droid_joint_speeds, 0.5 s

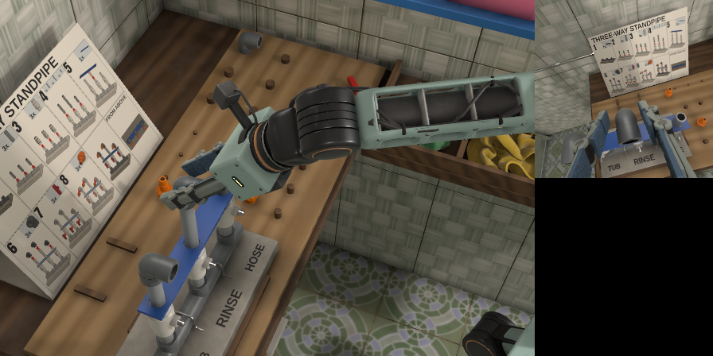R joints -34 12 11 81 -29 51 40, 553 363 368, 67 18 -72, 26 -97 -1, 50. Torso joints 211. Base. Camera 68 777 1156, 40 -48 -78, -77 -63 0

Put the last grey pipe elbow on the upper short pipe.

[0.01, 0.04, 0.03, -0.36, 0.09, 0.28, -0.18, 0.54, 0.000, 0.000, 0.000, 0.000]
